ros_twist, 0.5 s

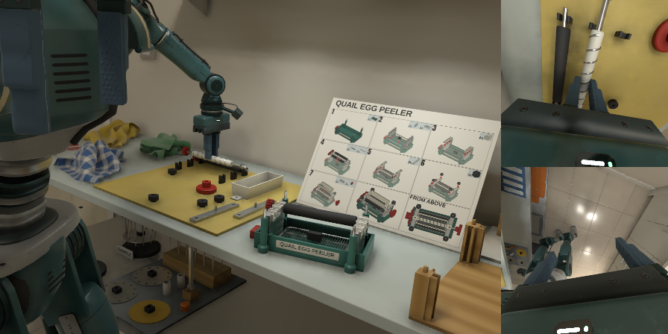R 303 -372 1243, 0 0 -100, 0 -100 0, 110. L 158 680 917, 0 1 -100, -50 -87 -1, 17. Base. Camera 481 -707 1304, -14 95 -28, 99 16 4

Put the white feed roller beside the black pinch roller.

right_twist: {linear: {x: 0.000, y: 0.000, z: 0.000}, angular: {x: 0.00, y: 0.00, z: 0.00}}
right_gripper: {position: 0.110}
left_twist: {linear: {x: 0.123, y: -0.166, z: 0.104}, angular: {x: 0.22, y: -0.11, z: 0.10}}
left_gripper: {position: 0.000}
cmd_vel: {linear: {x: 0.000, y: 0.000}, angular: {z: 0.000}}
